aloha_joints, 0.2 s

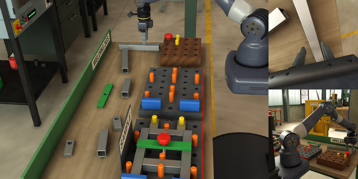R joints 27 61 55 0 63 -24, 591 -265 60, 0 0 -100, -5 -100 0, 46. Torso joints 526. Base. Camera 315 1428 842, 17 -82 -54, -98 -17 -6
[0.463, 1.073, 0.963, -0.002, 1.104, -0.416, 0.42, 0.526, 0.000, 0.000, 0.000]

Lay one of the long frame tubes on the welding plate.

[0.446, 1.196, 0.774, 0.001, 1.177, -0.409, 0.42, 0.526, 0.000, 0.000, 0.000]
